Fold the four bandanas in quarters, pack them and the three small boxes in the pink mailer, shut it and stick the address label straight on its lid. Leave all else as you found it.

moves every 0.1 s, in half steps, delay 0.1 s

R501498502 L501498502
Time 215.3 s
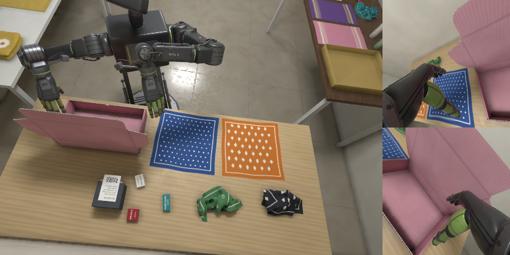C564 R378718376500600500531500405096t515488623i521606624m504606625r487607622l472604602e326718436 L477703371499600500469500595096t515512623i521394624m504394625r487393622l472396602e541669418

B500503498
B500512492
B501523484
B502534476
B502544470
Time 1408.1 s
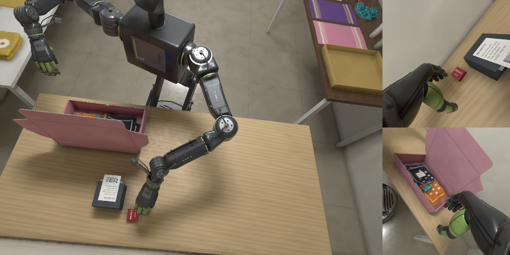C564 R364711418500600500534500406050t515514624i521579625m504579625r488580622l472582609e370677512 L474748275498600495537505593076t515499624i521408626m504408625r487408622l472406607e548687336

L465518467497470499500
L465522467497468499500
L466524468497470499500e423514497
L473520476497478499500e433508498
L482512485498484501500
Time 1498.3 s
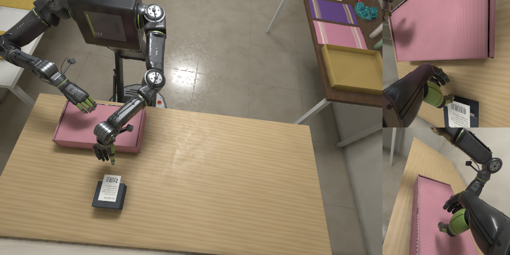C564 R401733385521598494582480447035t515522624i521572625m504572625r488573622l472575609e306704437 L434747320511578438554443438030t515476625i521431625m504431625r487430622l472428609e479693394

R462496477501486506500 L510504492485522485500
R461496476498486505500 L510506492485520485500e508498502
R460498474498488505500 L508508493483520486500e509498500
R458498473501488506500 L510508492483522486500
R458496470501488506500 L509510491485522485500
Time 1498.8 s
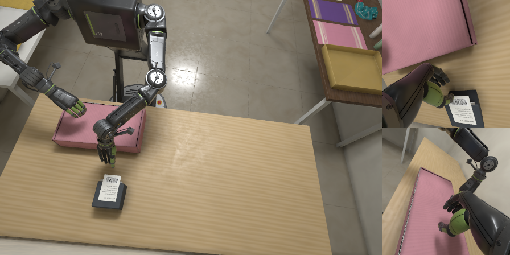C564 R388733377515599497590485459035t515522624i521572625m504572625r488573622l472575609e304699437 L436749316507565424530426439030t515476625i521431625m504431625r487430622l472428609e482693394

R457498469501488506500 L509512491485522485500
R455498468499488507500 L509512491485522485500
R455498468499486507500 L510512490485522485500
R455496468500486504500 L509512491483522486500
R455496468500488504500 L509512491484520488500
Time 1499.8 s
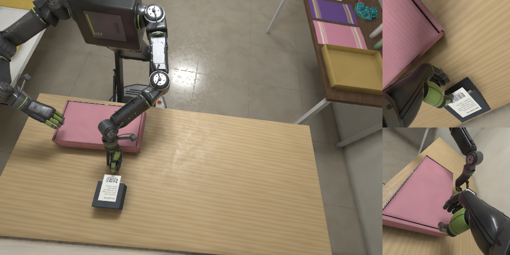C564 R369733363508600499597492475035t515522624i521572625m504572625r488573622l472575609e307697432 L438754310493547412497412453030t515476625i521431625m504431625r487430622l472428609e486696395

L502498503
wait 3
R504498503
L504496503
R504500503
hold
hold
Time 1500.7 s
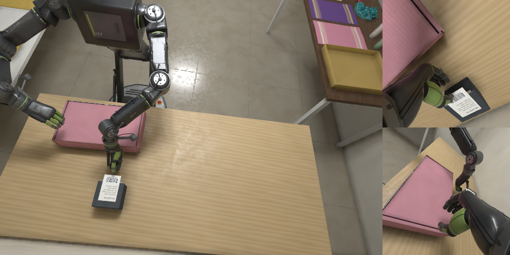C564 R369733363508600499597492475035t515522624i521572625m504572625r488573622l472575609e307697432 L439754310493547412496412453030t515476625i521431625m504431625r487430622l472428609e486696395

hold
L502500499498500501500t501496499i500501500r500504500l500504500
L501500497496500500500t501486497i499506499m500503499
L500502496493500499500t501495499i500502500m500501500l500503500
L499502494491500500500t501486496i500507498m500504499
L498502492489500501500t500502500i500500501m500500501
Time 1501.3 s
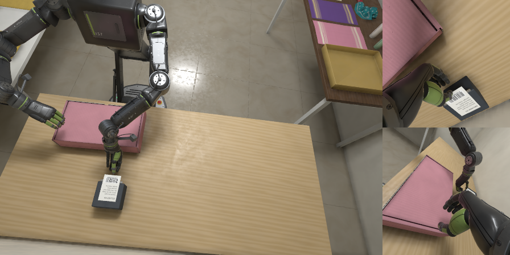C564 R369733363508600499597492475035t515522624i521572625m504572625r488573622l472575609e307697432 L438755309494543410496410457018t516467623i521435625m504433625r487434622l472432609e486697396

L498500492489500501500t499505502m500502501
L499500494489500501500t500502501i500500501m500501500
L501500493491500500500t500505502i500499500m500501500
L501500493492500502500
L500500491490500503500i500499500
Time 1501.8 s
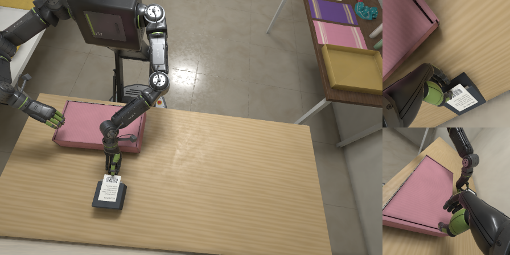C564 R369733363508600499597492475035t515522624i521572625m504572625r488573622l472575609e307697432 L438755306493535406497406465021t515470624i521435625m504434625r487434622l472432609e485699396

L500502491489500501500
L499500494491500500500
L499500494491500500500
L500500491491500500500
L500500491491500500500
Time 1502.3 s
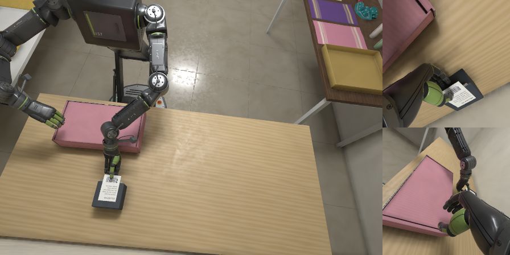C564 R369733363508600499597492475035t515522624i521572625m504572625r488573622l472575609e307697432 L437756303493526404498404474022t515472625i521435625m504434625r487434622l472432609e484700396

L501498493491500500500
L500498496492502502500
L502498499
hold
hold
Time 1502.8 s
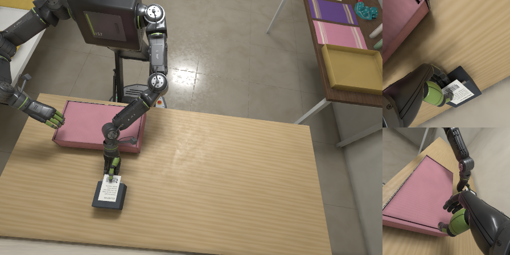C564 R369733363508600499597492475035t515522624i521572625m504572625r488573622l472575609e307697432 L437755301492521403499402479022t515472625i521435625m504434625r487434622l472432609e484701397

hold
Lt500494500i500505500m500505500r500506500l500505500
hold
Lt500494500i500505500m500505500r500506500l500506500
Lt500495500i500505500m500505500r500506500l500506500
Lt500495500i500505500m500505500r500506500l500506500
Lt500495500i500505500m500505500r500506500l500506500
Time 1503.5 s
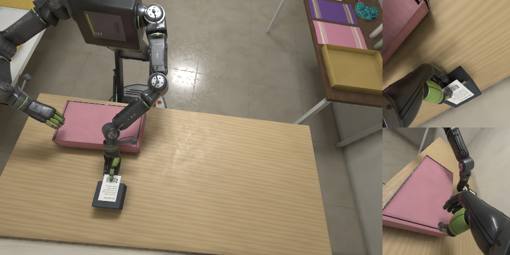C564 R369733363508600499597492475035t515522624i521572625m504572625r488573622l472575609e307697432 L437755301492521403499402479008t515465625i521442626m504441626r487442622l472440609e484701397

Lt500500499i500506500m500505500r500506500l500506500
Li500506500m500505500
Lt500495498i500501499m500500499r500503499l500504500
Lt500489498i500502498m500500499
Lt501484495i500503497m500501498
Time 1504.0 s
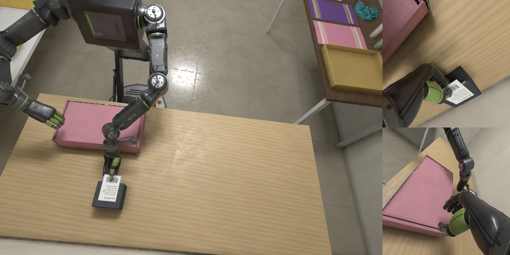C564 R369733363508600499597492475035t515522624i521572625m504572625r488573622l472575609e307697432 L437755301492521403499402479001t515464624i521449626m504447625r487449622l472447610e484701397

Lt501484495i500504498
L502502503
hold
hold
L502502503i499505498
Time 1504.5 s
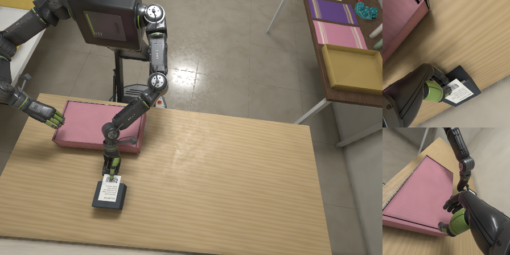C564 R369733363508600499597492475035t515522624i521572625m504572625r488573622l472575609e307697432 L437755301492521403499402479000t516460624i521448624m504447624r487450621l472449610e484701397

L502500503503498498500
L501496502506498499500
L501492502507500501500
L502488499507502501500
L502484499506500499500m501503499
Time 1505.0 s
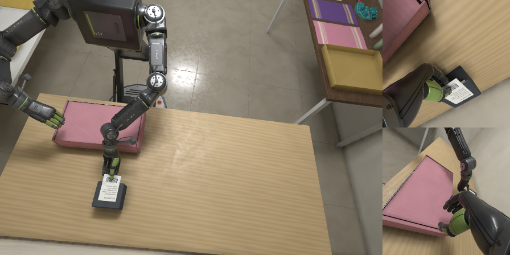C564 R369733363508600499597492475035t515522624i521572625m504572625r488573622l472575609e307697432 L437754301493525404498403475000t515458624i521447625m504447624r487450621l472449610e483700396

L502482499506500499500t501489496i500506498
L502484499507500501500
L501484497507500501500i499507497
L503482496506500499500
L503486496504500500500
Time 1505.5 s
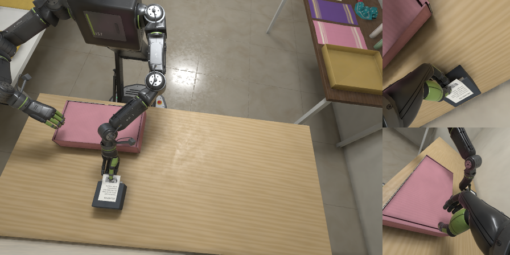C564 R369733363508600499597492475035t515522624i521572625m504572625r488573622l472575609e307697432 L436752300493531405498405469000t515458624i521447625m505446625r487450621l472449610e481697395

L502490499504500500500
L503494501
L503494501
hold
hold
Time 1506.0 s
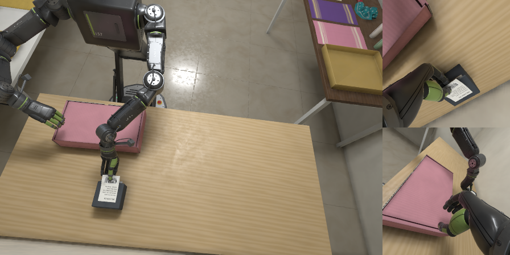C564 R369733363508600499597492475035t515522624i521572625m504572625r488573622l472575609e307697432 L436750299493535406497406465000t515458624i520447625m505446625r487450621l472449610e479696395

hold
L502484503
L503470505497500499500
L504456507494500501500
L501450511494500501500
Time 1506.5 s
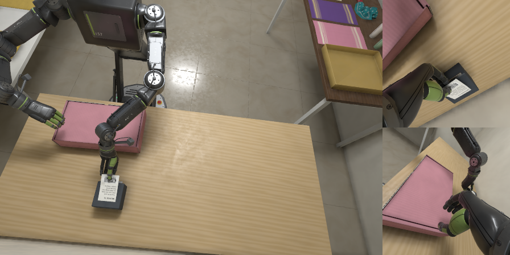C564 R369733363508600499597492475035t515522624i521572625m504572625r488573622l472575609e307697432 L436745300493533406497406467000t515458624i520447625m505446625r487450621l472449610e482694394

L502448512496500500500
L499448514496500500500e517476497
L497448520496498500500e517474497
L492450527496500500500e517474497
L490452535e518478499
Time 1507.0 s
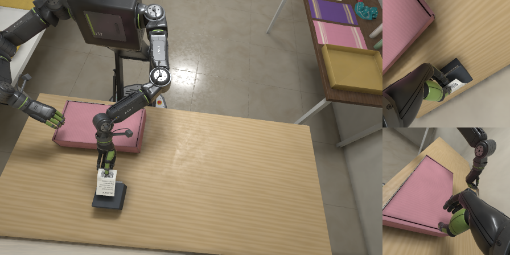C564 R369733363508600499597492475035t515522624i521572625m504572625r488573622l472575609e307698432 L436733303493529405498404471000t515458624i520447625m505446625r487450621l472449610e487688394

L486456540498500501500
L487468542497498502500t502490496m500504498r500501500
L485478543
L487490542
L485494543
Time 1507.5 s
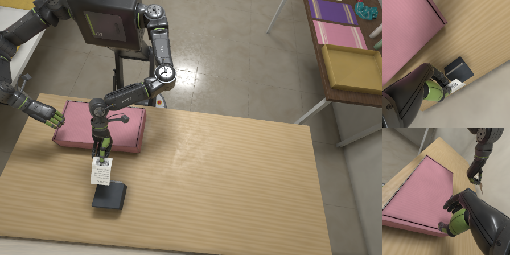C564 R369733363508600499597492475035t515522624i521572625m504572625r488573622l472575609e307698432 L431723314493526404499404474000t515458623i520447625m504447624r487451621l472449610e493684394

L485496543
L486496544
L484496545
L484498545
L483498548
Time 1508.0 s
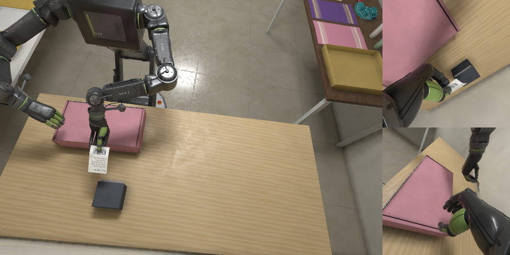C564 R369733363508600499597492475035t515522624i521572625m504572625r488573622l472575609e307698432 L426722326493526404499404474000t515458623i520447625m504447624r487451621l472449610e493685394

L484496550
L483496551
L481496552
L481496552
L482498554
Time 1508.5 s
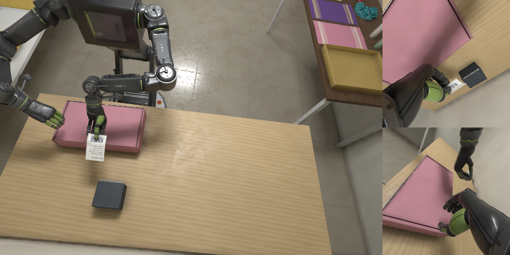C564 R369733363508600499597492475035t515522624i521572625m504572625r488573622l472575609e307698432 L421722340493527404499404474000t515458623i520447625m504447624r487451621l472449610e492685394

L481498556
L479496557
L477496558
L479498557
L483498548
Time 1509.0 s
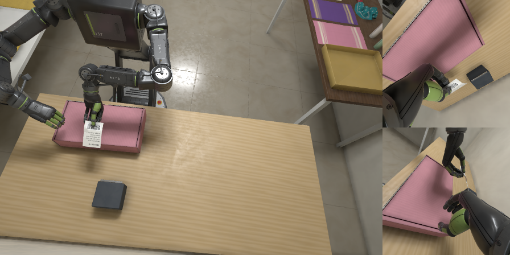C564 R369733363508600499597492475035t515522624i521572625m504572625r488573622l472575609e307698432 L415721353493526404498404474000t515458623i520447625m504447624r487451621l472449610e488686393

L491498533
L496498518
hold
hold
hold
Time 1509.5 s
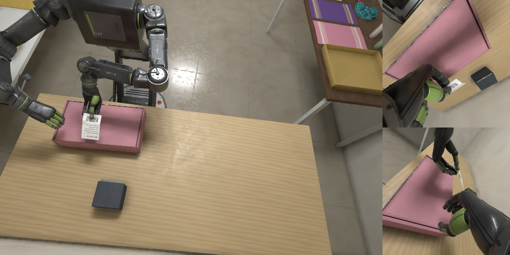C564 R369733363508600499597492475035t515522624i521572625m504572625r488573622l472575609e307698432 L412721361493527404498404473000t515458623i520447625m504447624r487451621l472449610e484687393

L503504505
L502510512
L503516519
L503520521
L504522523
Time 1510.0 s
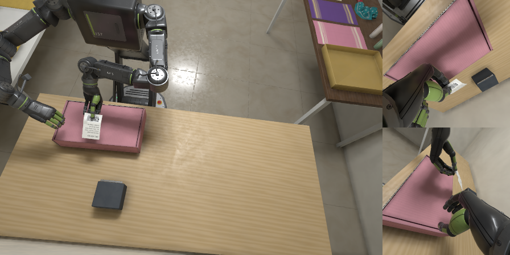C564 R369733363508600499597492475035t515522624i521572625m504572625r488573622l472575609e307698432 L413724363493527404498404473000t515458623i520447625m504447624r487451621l472449610e484689393

L504524523t502491497m500504498
L502524524
L501522522
L503522521
L504524523
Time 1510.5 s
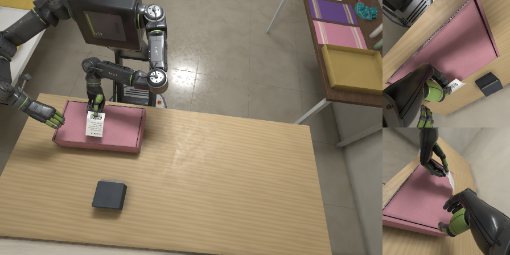C564 R369733363508600499597492475035t515522624i521572625m504572625r488573622l472575609e307698432 L413731369493526404499404474000t515458624i520447624m504447624r487451621l472449610e483693394

L504522523
L504520523
L502516520
L501510513
L502506508
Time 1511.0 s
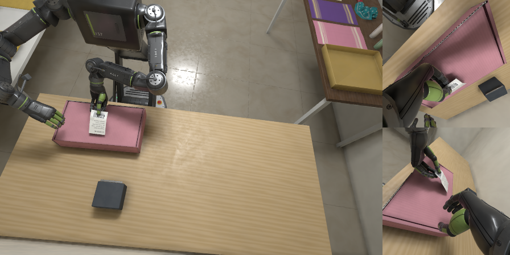C564 R369733363508600499597492475035t515522624i521572625m504572625r488573622l472575609e307698432 L413737374493526404498404474000t515458624i520447624m504447624r487451621l472449610e483696395

hold
L503498501
hold
hold
hold
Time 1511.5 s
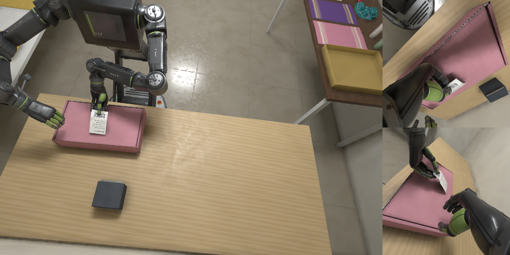C564 R369733363508600499597492475035t515522624i521572625m504572625r488573622l472575609e307698432 L413738375493527404498404473000t515458624i520447624m504447624r487451621l472449610e482697395

L501500502
L501504502
L502506503
L502508503500498500500
L501508502
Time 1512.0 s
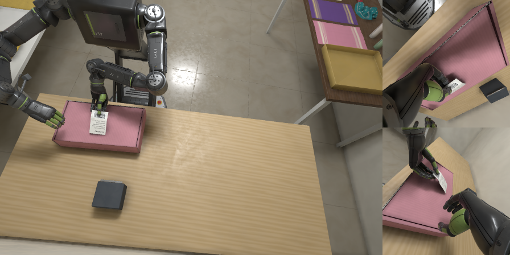C564 R369733363508600499597492475035t515522624i521572625m504572625r488573622l472575609e307698432 L413739375494527404498404473000t515458624i520447624m504447624r487451621l472449610e482698395

L502508503504498500500
L503508505509500500500
L503506505509500500500
L504506507509500500500
L502504508509500500500
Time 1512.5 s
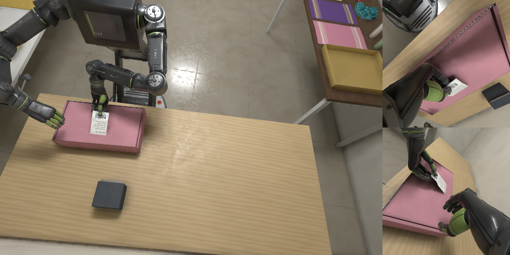C564 R369733363508600499597492475035t515522624i521572625m504572625r488573622l472575609e307698432 L413742376494533406498406467000t515458624i520447624m504447624r487451621l472449610e482699396

L502504508511500499500
L501506506512500500500
L501506506512500500500
L503506505512500500500
L502504503512500500500
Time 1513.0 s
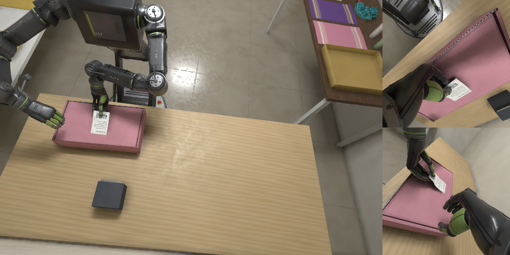C564 R369733363508600499597492475035t515522624i521572625m504572625r488573622l472575609e307698432 L413744377494542409498409458000t515458624i520447624m504447624r487451621l472449610e483700396

L502502503512500498500
L502502503511500499500
L501500502507500501500
L503500501
hold
